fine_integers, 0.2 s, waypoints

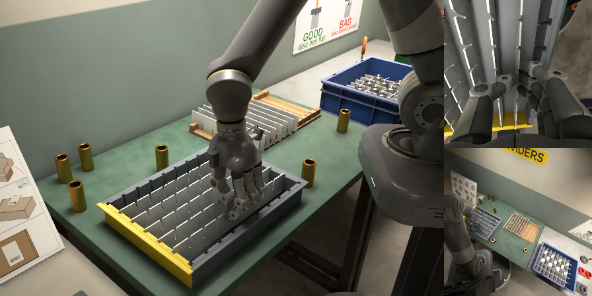R 445 74 917, -9 8 -99, -78 62 12, 0, tips 0 -11 175, 30 8 178, 0 9 177, -30 9 178. Base. Camera 433 822 1501, 5 -86 -51, -100 -7 2
44506,7410,91710,13427,-27861,-1671,0,0,-1133,17508,3034,808,17806,0,867,17738,-3034,879,17840,0,0,0

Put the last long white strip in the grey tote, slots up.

44450,7354,91295,13424,-27859,-1640,0,0,965,16411,3034,-572,17190,0,-207,17242,-3034,-432,17270,10,0,1
